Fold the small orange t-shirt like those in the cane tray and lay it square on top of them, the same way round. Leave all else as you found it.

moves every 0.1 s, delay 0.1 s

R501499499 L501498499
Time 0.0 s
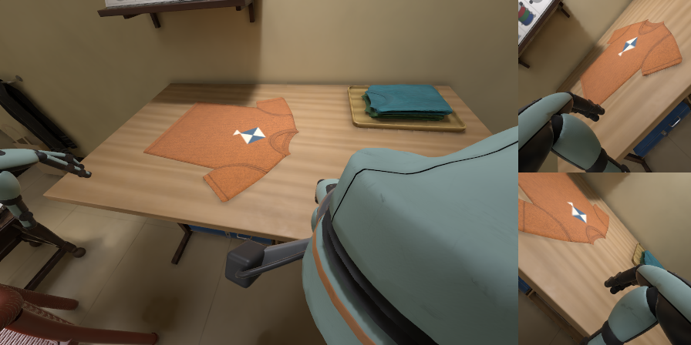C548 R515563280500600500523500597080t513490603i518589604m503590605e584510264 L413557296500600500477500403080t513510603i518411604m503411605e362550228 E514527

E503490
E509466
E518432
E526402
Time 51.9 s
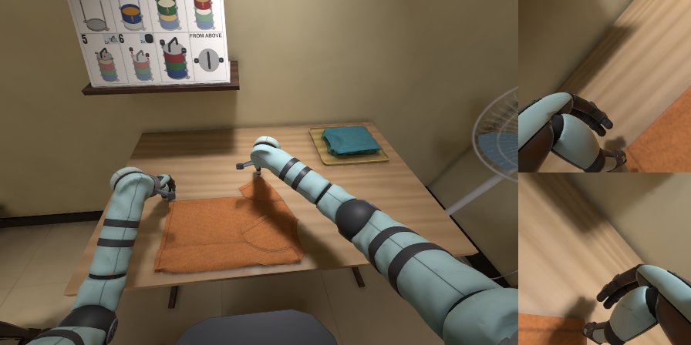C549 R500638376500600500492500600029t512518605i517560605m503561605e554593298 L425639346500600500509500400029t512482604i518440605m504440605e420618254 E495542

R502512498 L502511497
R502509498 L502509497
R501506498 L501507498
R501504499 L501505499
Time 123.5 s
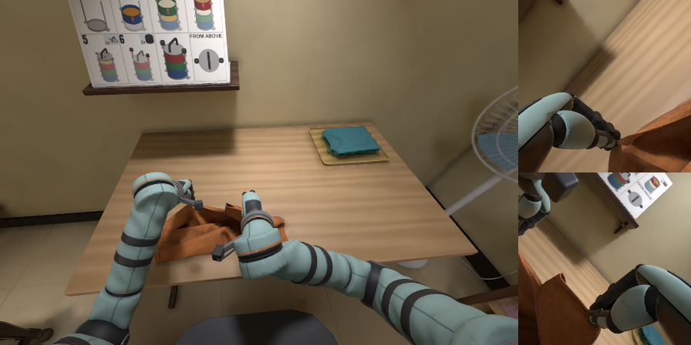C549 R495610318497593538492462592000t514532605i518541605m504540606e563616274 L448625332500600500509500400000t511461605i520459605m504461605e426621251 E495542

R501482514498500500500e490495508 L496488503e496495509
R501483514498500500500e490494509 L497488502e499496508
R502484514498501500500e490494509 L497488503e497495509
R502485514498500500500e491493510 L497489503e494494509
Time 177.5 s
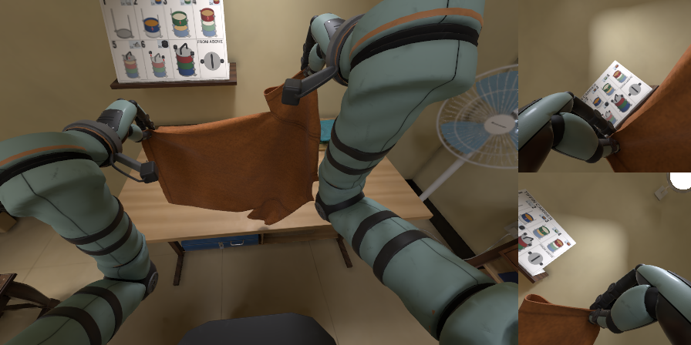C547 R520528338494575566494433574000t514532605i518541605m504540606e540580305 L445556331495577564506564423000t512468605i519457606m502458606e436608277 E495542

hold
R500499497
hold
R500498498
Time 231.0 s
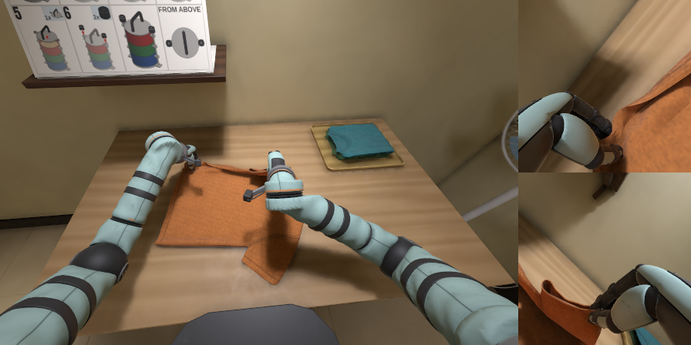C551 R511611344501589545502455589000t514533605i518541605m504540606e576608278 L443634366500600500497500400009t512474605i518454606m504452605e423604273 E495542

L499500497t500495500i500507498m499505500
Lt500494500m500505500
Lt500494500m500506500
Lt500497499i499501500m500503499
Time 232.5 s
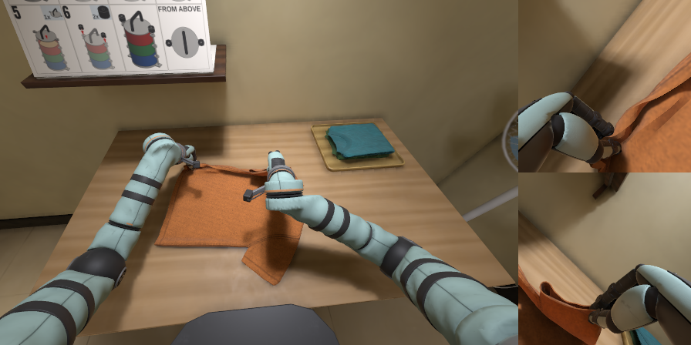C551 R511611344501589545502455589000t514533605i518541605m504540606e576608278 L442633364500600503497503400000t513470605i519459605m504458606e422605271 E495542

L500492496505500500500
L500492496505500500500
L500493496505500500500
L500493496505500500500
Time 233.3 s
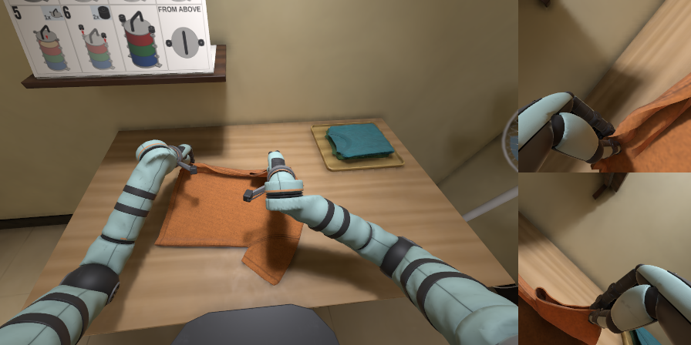C551 R511611344501589545502455589000t514533605i518541605m504540606e576608278 L442628362500599517497517401000t513470605i519459605m504458606e419609265 E495542

hold
hold
L500498499501500500500
R500499499 L500499499
R500500499e502494500 L500500499e498493500
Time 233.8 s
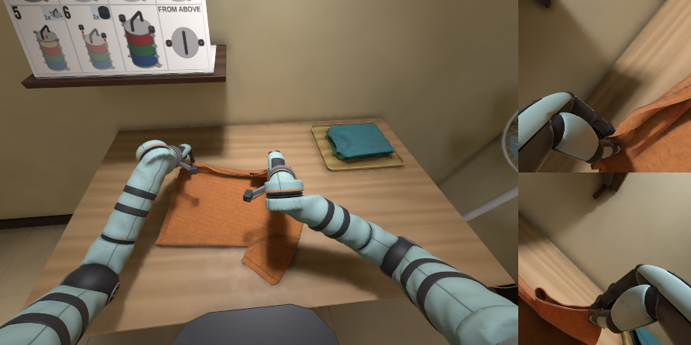C551 R511611344501589545502455589000t514533605i518541605m504540606e576608278 L442628362500599517497517402000t513470605i519459605m504458606e419609265 E495542

Re503488498 L500500499e499487499
Re504483496 L500499499e502483497
Re504480495 Le503481496
Re504478495 Le503479497
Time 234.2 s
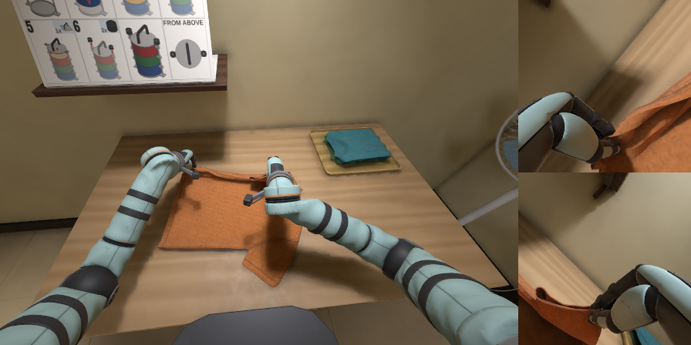C550 R511617347501589545502455589000t514533605i518541605m504540606e577609280 L442633365500599517497517402000t513470605i519459605m504458606e419610266 E495542

Re503478495 Le503479497
Re502480496 L500499499e504480498
R501499499e501483496 Le503482499
R501498499e500486497 L501498499e503485500
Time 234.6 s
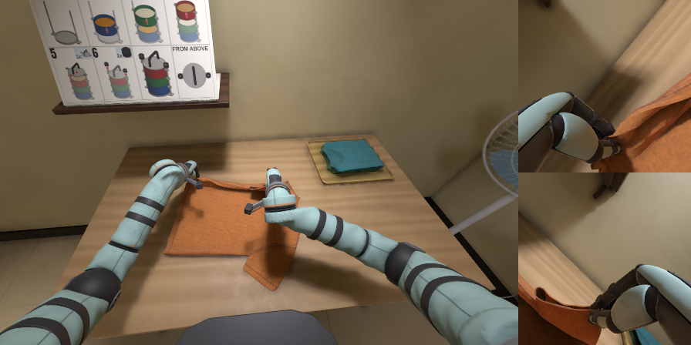C548 R510626351501589545502455589000t514533605i518541605m504540606e578609282 L441642370500599517497517402000t513470605i519459605m504458606e419611269 E495542

R500498499e500491499 Le502490500
Re499496501
hold
hold
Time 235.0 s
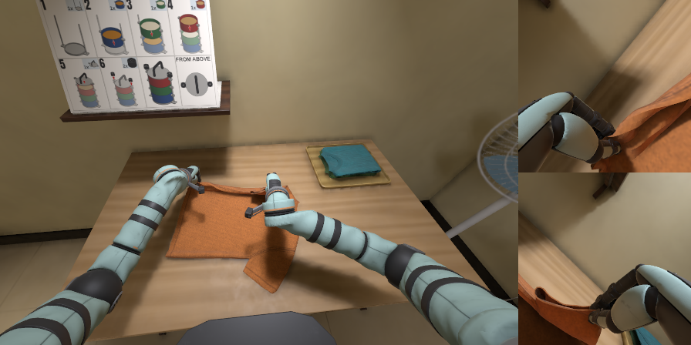C547 R510629353501589545502455589000t514533605i518541605m504540606e578608282 L441646371500599517497517402000t513470605i519459605m504458606e420610270 E495542

hold
hold
R500500495 L500497496503500500500
R500502490 L499497494506500499500
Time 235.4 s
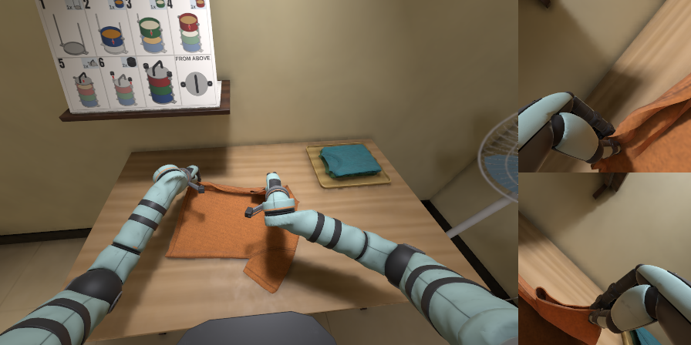C548 R510629352501589545502455589000t514533605i518541605m504540606e578608282 L441645371500598518497518402000t513470605i519459605m504458606e420610269 E495542

R500503488 L499497494507500499500
R501504489 L499498494507500500500
R501504490 L499498494507500500500
R500505490 L500498494507499500500
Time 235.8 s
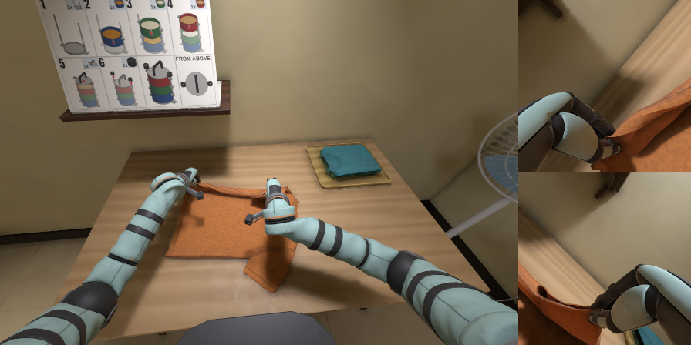C548 R511631348501589545502455589000t514533605i518541605m504540606e579610279 L441645369501596528497528404000t513470605i519459605m504458606e419613265 E495542

R500505490 L500498494507499500500
R500505491 L500498494507500500500
R500505491 L499499494506500500500
R500506491 L499499494506500500500
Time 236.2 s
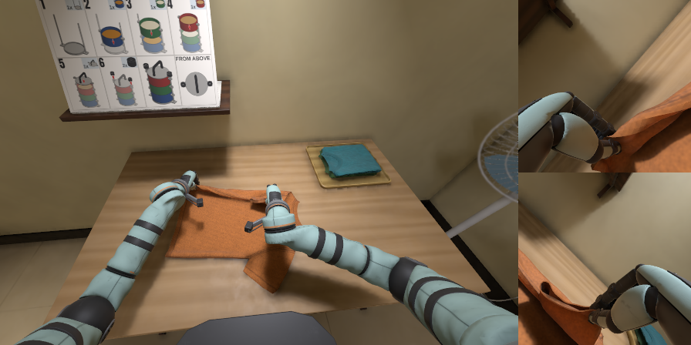C548 R510634344501589545502455589000t514533605i518541605m504540606e579612276 L441645367501593537498537407000t513470605i519459605m504458606e418616259 E495542

R501506492e502501497 L500499494505500499500
R501506492e502500497 L500500494505500499500
R500507492e501502496 L500500494505500500500
R500507492e500503496 L500500494505500500500
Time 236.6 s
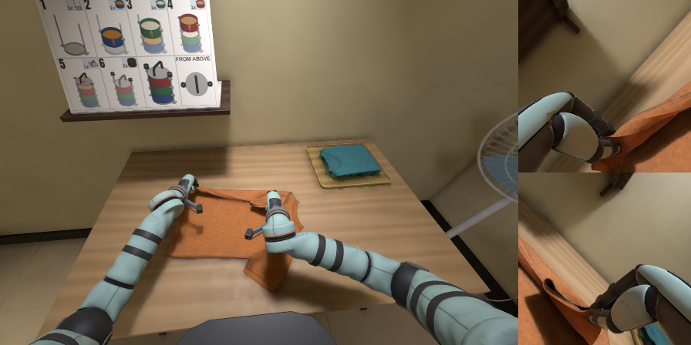C547 R510638341501589545502455589000t514533605i518541605m504540606e580613274 L440645365501590544498544410000t513470605i519459605m504458606e418618255 E495542

R500507493e501503496 L500501494505500500500
R500507493e501502496 L500501494505500500500
R501508493e500502496 L499502494505500500500
R501508494e500502496 L499502494505500500500
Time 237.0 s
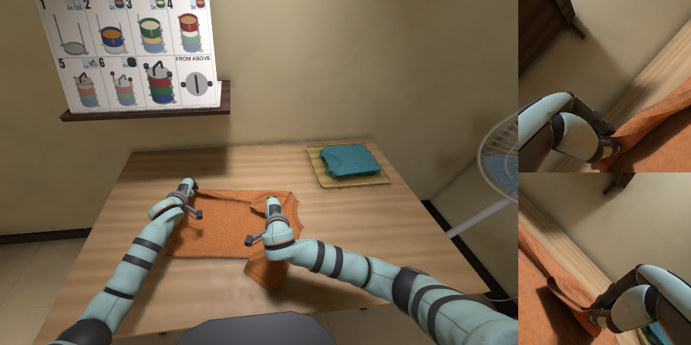C548 R510642338501589545502455589000t514533605i518541605m504540606e580614272 L440646363501586551498551414000t513470605i519459605m504458606e419620250 E495542

R500505496e500501498
R500500498
L501498499501500500500
hold
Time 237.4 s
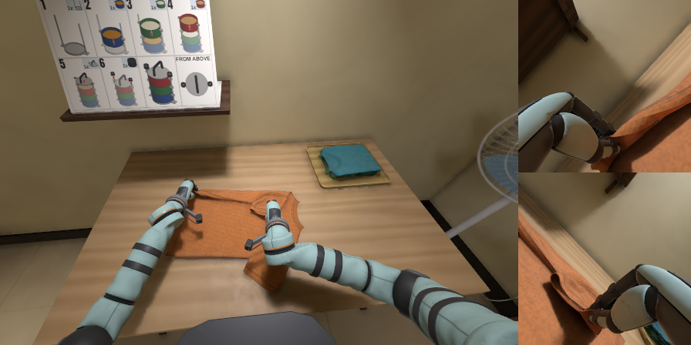C547 R510644337501589545502455589000t514533605i518541605m504540606e580615271 L440647362501584554498554416000t513470605i519459605m504458606e420621248 E495542

hold
hold
R500500497499500500500 L499499499499500500500
R500501496498500500500 L499499498
R500502496497500500500 L500498498499500500500
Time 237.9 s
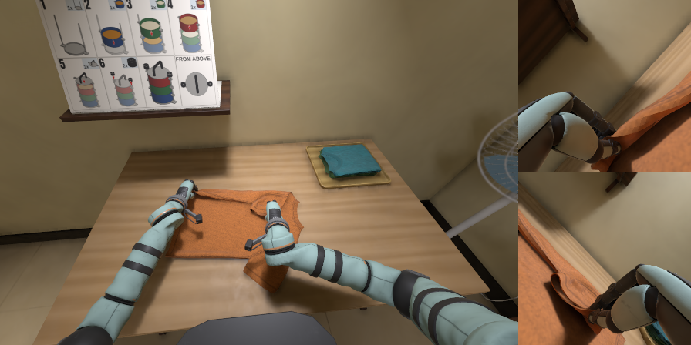C547 R510644337501590544502456590000t514533605i518541605m504540606e580615271 L440647362501584554498554416000t513470605i519459605m504458606e420621247 E495542

R500502495497500500500 L500498497499500500500
R500502495497500500500 L500498497498500500500
R500502495497501501500 L500499497
R500502495497501501500 L500499498499500500500
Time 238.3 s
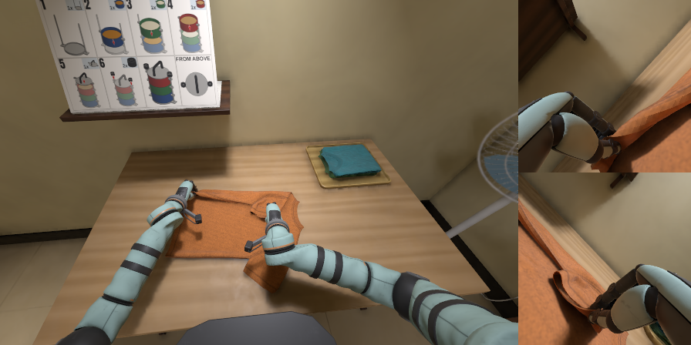C547 R510646335501592540502460592000t514533605i518541605m504540606e580616270 L440647361502586552498552415000t513470605i519459605m504458606e419621247 E495542

R500502495497500500500 L500499498
R500502495497500500500 L500498498499500500500
R500501496497500500500 L500498497498500500500
R500500497
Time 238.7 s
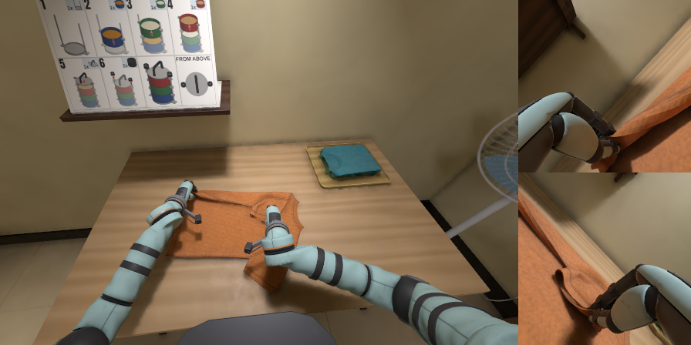C547 R510647333501593535503465593000t514533605i518541605m504540606e580617269 L440647360501586550498550414000t513470605i519459605m504458606e419621247 E495542

hold
hold
hold
L500498499499500501500t501490497i499504498m500501499
L500498499498500501500t500510502i500483503m499481503
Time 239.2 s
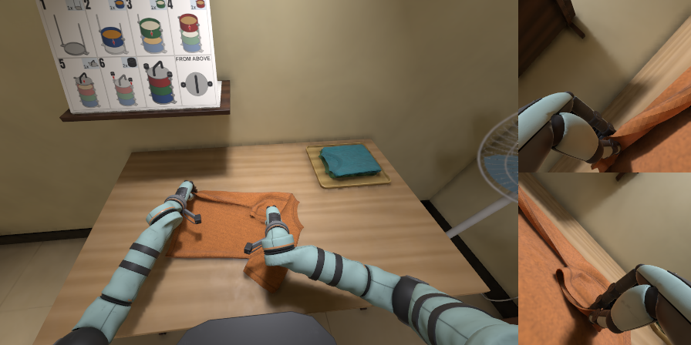C547 R510648332501594535503465594000t514533605i518541605m504540606e580617268 L440647360501587549498549413000t513470605i519459605m504458606e419621247 E495542

L501498499497500500500t500532500i500462502m499461502
L501498498497500500500t500540498i500458500m500459500
L500497497497500500500i499466496
L500498497497500500500m501484496
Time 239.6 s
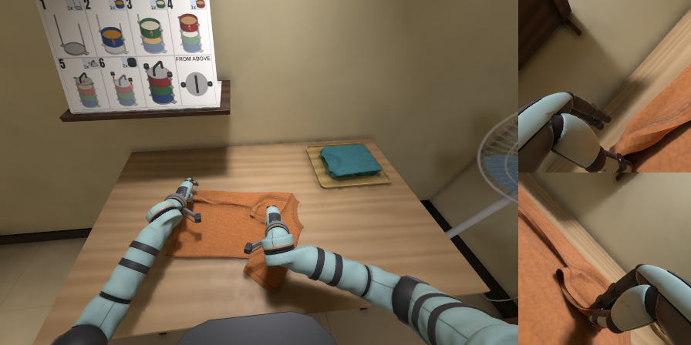C547 R510648332501594535503465594000t514533605i518541605m504540606e580617268 L440647360501589546498546411065t512500606i519422607m503421608e418621248 E495542

L500498498494500500500
L500498497492500500500
L500498496491500500500
L500498495491500500500
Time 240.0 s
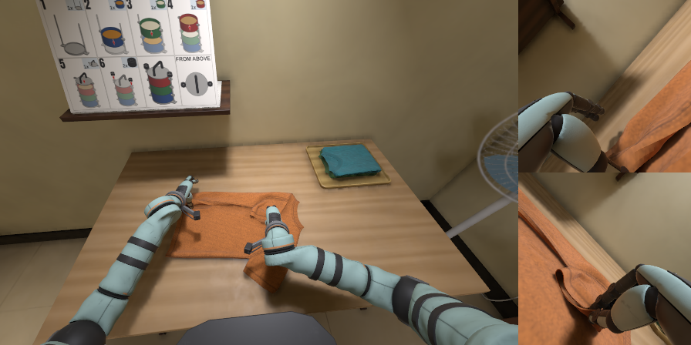C547 R510648332501594535503465594000t514533605i518541605m504540606e580617268 L440647358501593537498537407080t513510603i518411604m504410605e417620250 E495542

L500498494491500500500
L499499494491500500500
L499499494491500500500
L500499493491500501500
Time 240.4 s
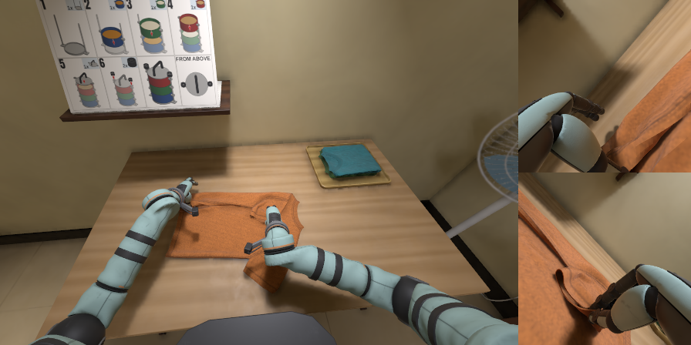C547 R510648332501594535503465594000t514533605i518541605m504540606e580617268 L439647356501597524498524403080t513510603i518411604m504410605e416618252 E495542

L501498493492500501500
L501498493493501500500e497497505
L500499492494500500500e496497503
L499500492495500500500
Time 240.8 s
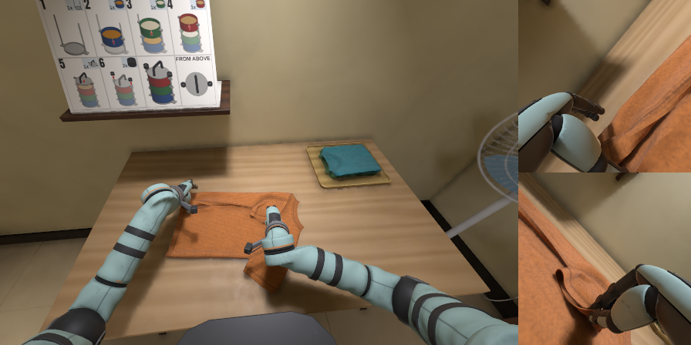C548 R510648332501594535503465594000t514533605i518541605m504540606e579617268 L439647352500599512497512401080t512510603i518411604m504410605e415617254 E495542

L499499492494500500500
L500499492494500500500
L501499492494500500500
L500499492495500500500
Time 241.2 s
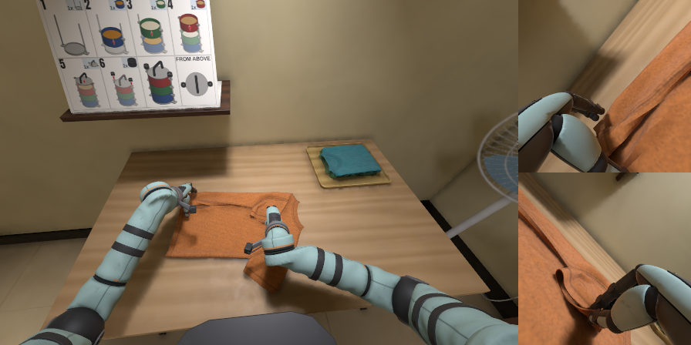C547 R510648332501594535503465594000t514533605i518541605m504540606e580617268 L439648349500600504498504400080t512510603i518411604m504410605e415617255 E495542

L499499492497500500500
L500498492
L500498492
L499499492
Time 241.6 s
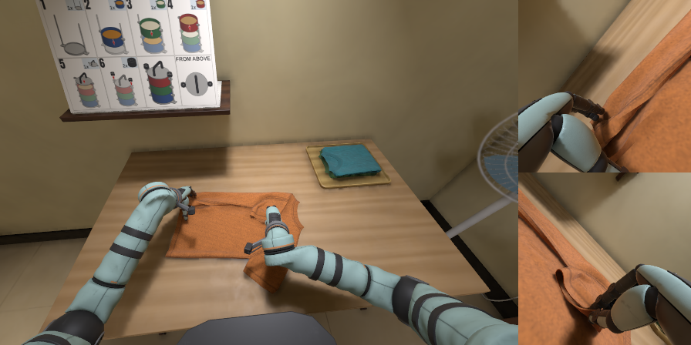C547 R510648332501594535503465594000t514533605i518541605m504540606e580617268 L439648346501600500498500400080t512510603i518411604m504410605e415617254 E495542

L500498492
L500497493
L500498493
L500498493
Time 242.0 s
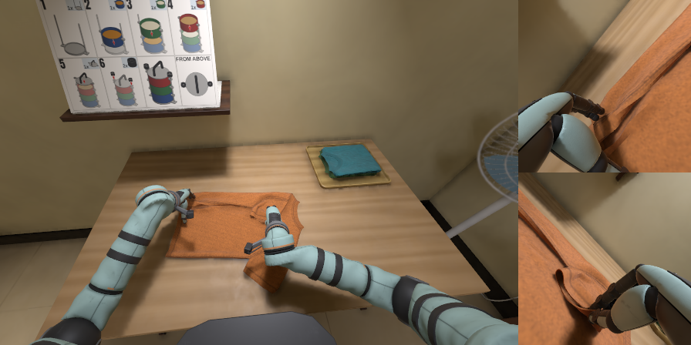C547 R510648332501594535503465594000t514533605i518541605m504540606e580617268 L439648343501600500498500400080t512510603i518411604m504410605e414618251 E495542

hold
L500498498
hold
hold
R500498499498500500500t500511496i499494497m500495497 L500498502t500493501i500503501m500504500
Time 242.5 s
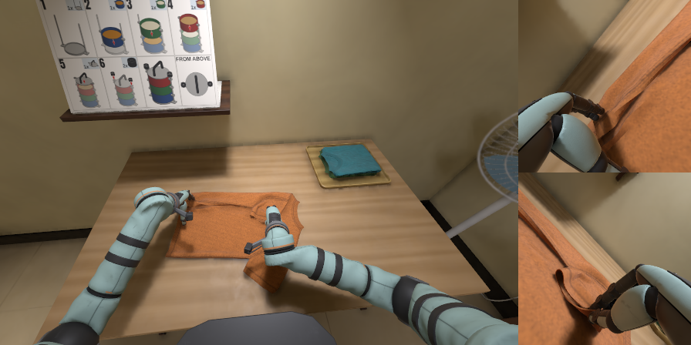C547 R510648333501594535503465594000t514533605i518541605m504540606e580617268 L439648341501600500498500400080t512510603i518411604m504410605e414619250 E495542

R500498499496500500500t499499500i500506501m499508501 L500498504t500487501i500508501m500509500
R500498498495500500500t499475502i501530503m499532503e500498504 L501497504t500484501i500511501m500513500
R501497498495500500500t499458499i500542501m500547500 L501496503t500494500i500513500m500513500
R501497498496500500500t500460498i499538498m501538499 L500496502t500494500i500510500m500505500
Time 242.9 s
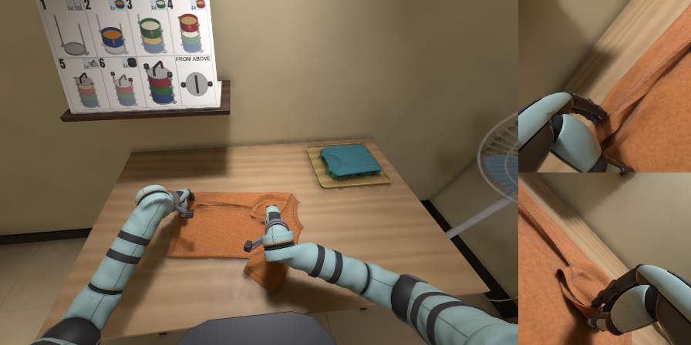C547 R510647332501596529503471596022t513522607i519557608m503557609e579617269 L439647343501600500498500400064t513497604i518420605m504420605e414618251 E495542

R500497497496500500500i498524496m501521497 L500496501t500497500i500505500m500505500
R500497497495500500500i499510497m500510497 L500494499t500495500i499500500m500501500
R500497497494500501500m500505498 L500491498t500492500i500502500m500503500
R500496497494500501500 L499489498t500499500i500501500m499500500
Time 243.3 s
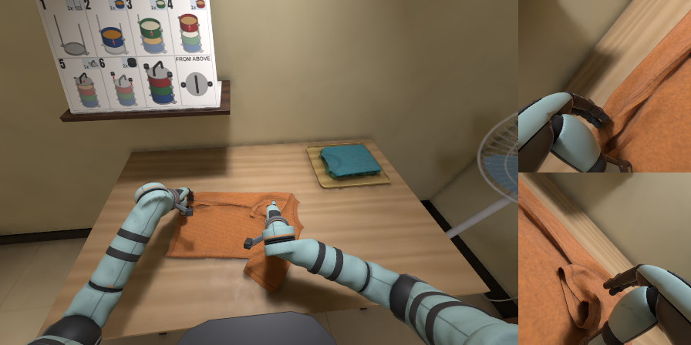C547 R510647331501598522503478598080t513490603i518587605m503588606e578617269 L439646344501600500498500400054t513493604i518427605m504426605e414618252 E495542

R500497496494500500500 L499488498t500502500m500502500
R500497495494500500500 L499489497
R500496494493500500500 L499491496
R501496494493500500500 L499492495
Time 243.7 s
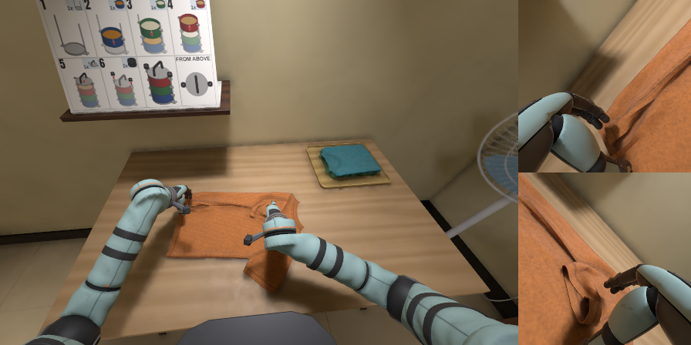C547 R510646329500599512503488599080t513489603i518587605m503590605e577617269 L438641343501600500498500400052t513493604i518428605m504428605e414617253 E495542

R500496494494500500500 L499494493
R500495492496500500500 L499495490
R500494490498500500500e500501498 L499496488
R500494488499500500500 L499496485
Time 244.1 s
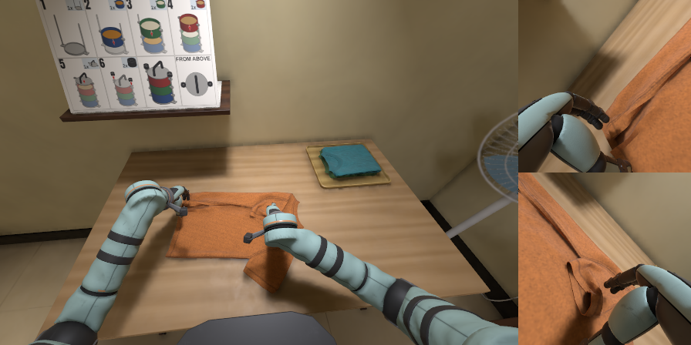C547 R510645326500600505503495600080t513489603i518588605m503590605e575618267 L437639340500600500498500400052t512493604i518428605m504428605e413618251 E495542

R501493487499500500500 L499496483
R501492485498500500500 L499496481
R500491484498500500500 L499497479
R500490483498500500500 L498498478
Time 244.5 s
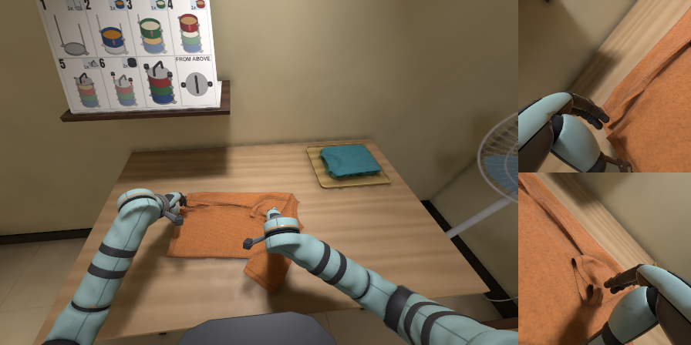C547 R510642320500600502503498600080t513489603i518588605m503590605e574620265 L437638332501600500498500400052t512493604i518428605m504428605e412619245 E495542

R500491483 L499498478
R500494489499500500500 L500498486
hold
L500499499
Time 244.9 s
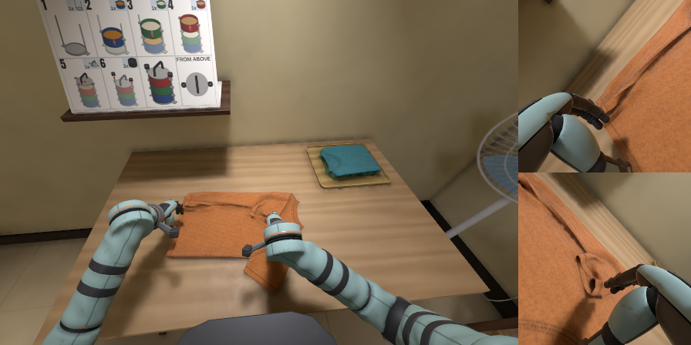C547 R510639315500600500503500600080t513489603i518588605m503590605e572622260 L436638326501600500498500400052t512493604i518428605m504428605e411621238 E495542

hold
R500499497t500507501i500497500m500497500 L500499498t500497500i500503500m500503500
R500498486t500513501i500492500m500491500 L500499492t500495500i500508500m500508500
R500498475t500516501i500489500m500487500e501505485 L500499485i500507500m500505500
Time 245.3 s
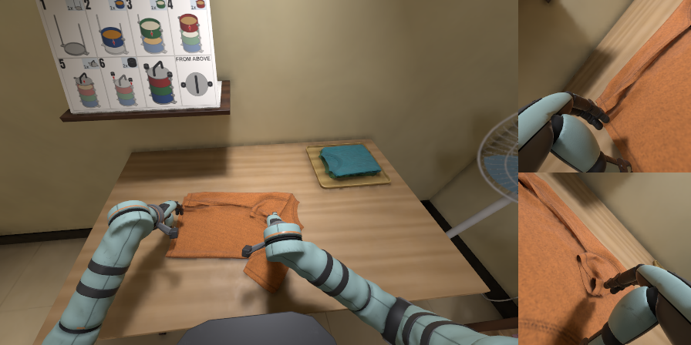C547 R510639314500600500503500600080t513493604i518585606m503588605e572622259 L436638325500600500498500400050t513492604i518429605m504429605e411621237 E495542

R500499471t500513500m500488500e502505483 L500499483t500495500i500505500m500505500
R500500473t500512500i500491499m500488500e501504482 L500500484t500496500i500504500m500505500
R500501475t500512500i500488500m500488500e501504483 L500501485t500496500
R500501477t500508500i500488500m500488500e501503484 L500502486t500496500
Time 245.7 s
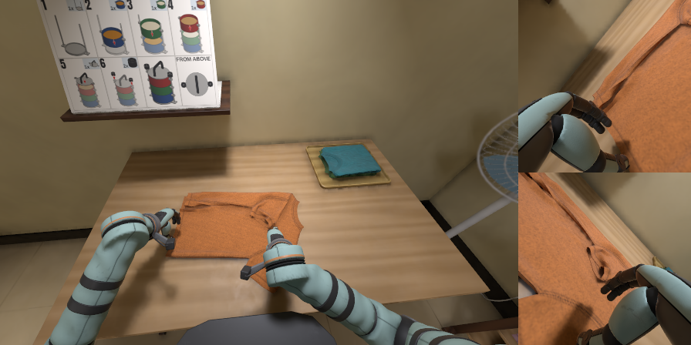C547 R510640303499600501503499600051t513509604i518573605m504573605e573625252 L436639318501600500498500400037t513487604i518437605m504436605e410621232 E495542

R501501479t500505500i500495500m500495500e501503485 L500502487t500496500i500503500m500501500
R500500480i500496500m500495500e501502487 L500501488t500499500i500501500
R500502482t500503500m500499500 L500502489t500499500
R500502483t500501500i500498500m500498500 L501503490i500499500
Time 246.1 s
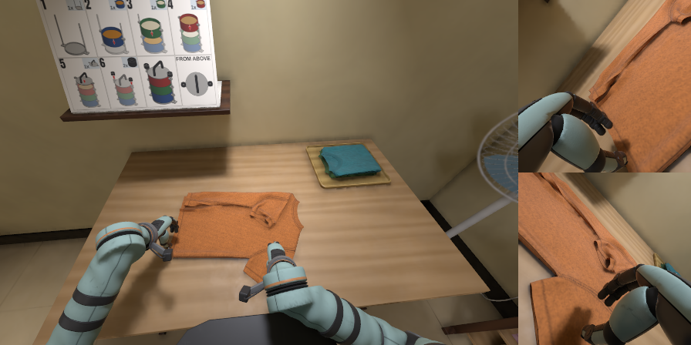C547 R510640294500600501503499600036t513516604i518564605m504564605e574626246 L436640313500600500498500400032t513484604i518439605m504438605e410622226 E495542

R501503485t500502500i500498500 L501504490
R501504485t500499500i500499500 L500504490
R501505486 L500505491
R501506488t500499500 L500505492
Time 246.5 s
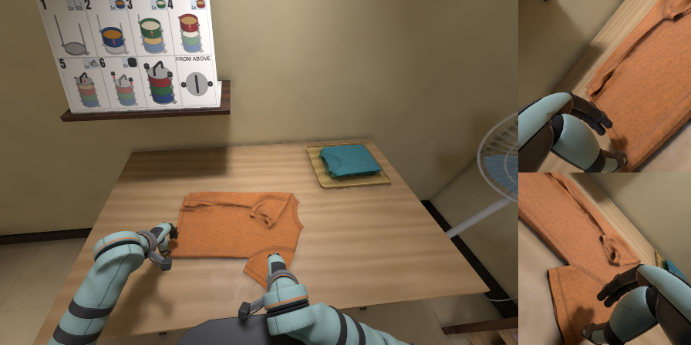C547 R510642287500600500503500600033t513517605i518562605m504563605e575626241 L436643309500600500498500400032t513483604i518438605m504438605e409621221 E495542

R500506491i500501500 L500504493
R500505493 L501504495
R500505495 L501504497
R501505497e504498503 L501504498
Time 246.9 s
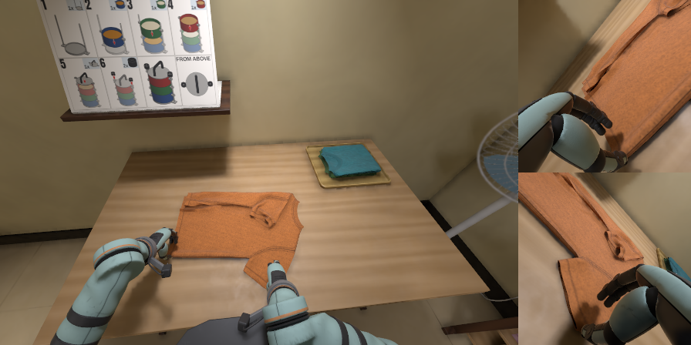C547 R510645284500600500503500600034t513516605i518562605m504563605e577626239 L436645307500600500498500400032t513483604i518438605m504438605e409621217 E495542

R501504498e504498504 L500504498
R500504498 L500504498
R500505498 L500504498
R501505499 L500503499
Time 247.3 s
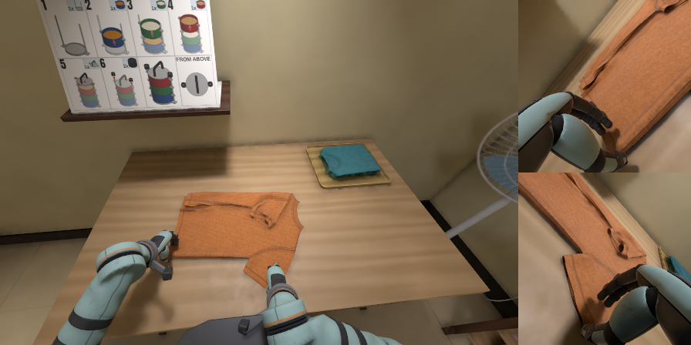C547 R510648283500600500503500600034t513516605i518563605m504563605e578625240 L435648306501600500498500400032t513483604i518438605m504438605e409621216 E495542

L501501499
hold
hold
hold
R500501499 L500501499
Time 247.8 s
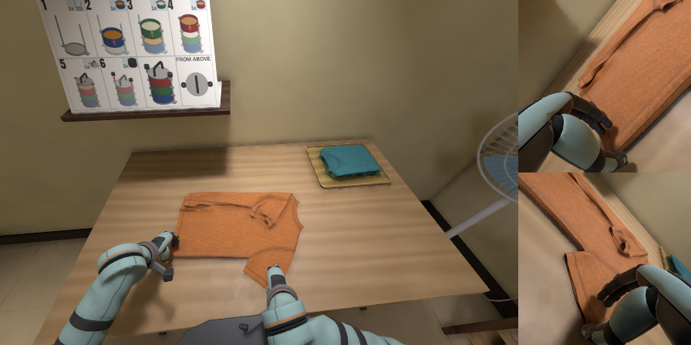C547 R510649283500600500503500600034t513516605i518563605m504563605e579625240 L436649306500600500498500400032t513483604i518438605m504438605e409621215 E495542

R500503498 L500504499
R501503498 L500504499
R501503498 L501504499
R501503499 L501504499
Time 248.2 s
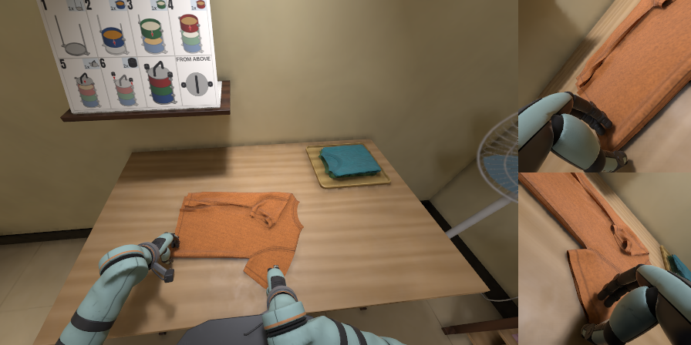C547 R510651282500600500503500600034t513516605i518563605m504563605e580625240 L435651306500600500498500400032t513483604i518438605m504438605e409621215 E495542

R501503499 L501504499
hold
R500500499
hold
Ri500499500 Lm499500500
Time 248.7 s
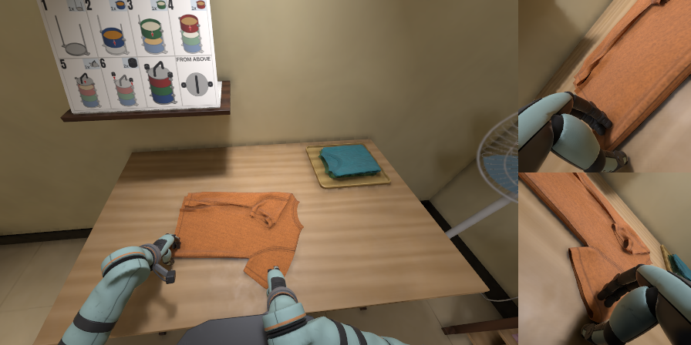C547 R510652282500600501503499600034t513516605i518563605m504563605e581625241 L436652306500600500498500400032t513483604i518438605m504438605e410621214 E495542

Rt500503500i500497500m500498500 L500500500t500497500i500503500m499502500
R500500500t500505500i500495500m500495500 Lt500495500i500505500m500504500
R500500501 L500499501i500505500m500504500
R500500501t500505500i500495500m500496500 L500499502t500496500i500505500m500504500
R500500501t500504500i500495500m500496500 L500500502t500496500i500505500m500504500
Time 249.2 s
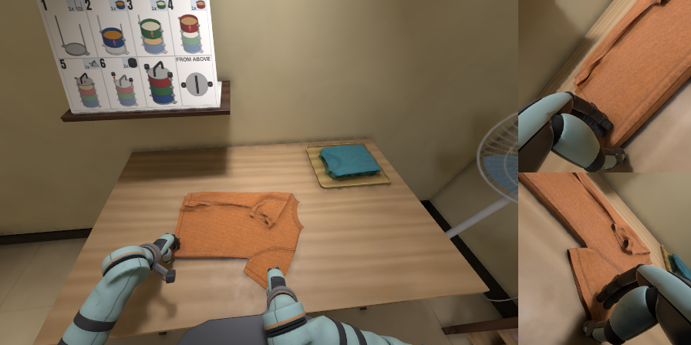C547 R510652283500600501503499600026t513520605i518559605m504559605e580625241 L436652306501600500498500400024t513479604i518442605m503442605e409621215 E495542

R500500501t500504500m500496500 L500500501t500496500i500505500m500504501
R500500501t500504500i500495500m500496500 L500500501t500496500i500506500m500504501
R500500501t500504500i500495500m500496500 L500500501t500496500i500506500m500504500
R500500502t500504500i500495500m500496500 L500500501t500496500i500506500m500505500
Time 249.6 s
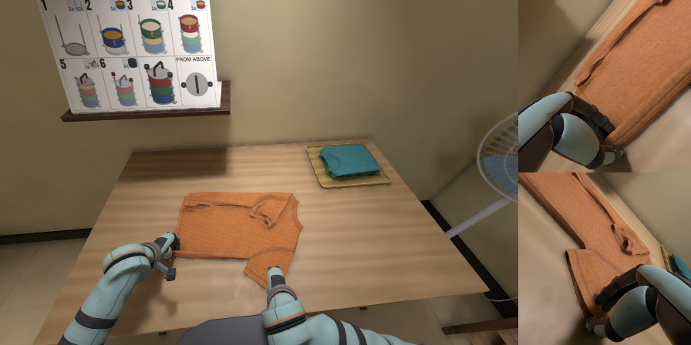C547 R510652284500600501503499600017t513525605i518554605m504554605e580625241 L435652307501600500498500400015t513475605i518448606m503447605e409621216 E495542

R500500502t500505500i500495500m500496500 L500500502t500496500i500506500m500505500
R500500502t499505500i500495500m500496500 L500500502t500495500i500506500m500505500
Rt499505500i500495500m500496501 L501500501t500495500i500506499m500505500
R500500501t500505500i500495500m500496501 L501500501t500495500i500507499m500505500
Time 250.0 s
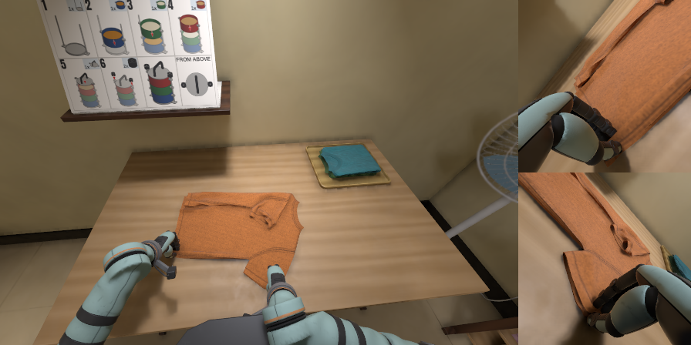C547 R510652285500600501503499600006t513530605i517548605m504549605e580625242 L435652308501600500498500400004t513470605i518454606m503453605e409621217 E495542

Rt500505500i500495500m500495500 Lt500495500i500506499m500505500
Rt500506500i500494500m500495500 Lt500494499m500505500
Rt500507500i500494499m500495500 Lt500493499i500505498m500505500
Rt500509499i500493498m500494500 Lt500494499m500501500
